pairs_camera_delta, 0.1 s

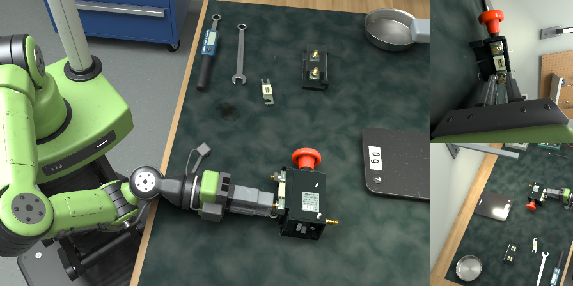R 94 115 810, 99 17 -2, 8 -58 -81, 24. Camera 1672, 0 -59 -80

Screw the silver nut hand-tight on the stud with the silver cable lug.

position x=+0 y=+0 z=+0 rotation rx=+0.1 ry=+0.0 rz=+0.3
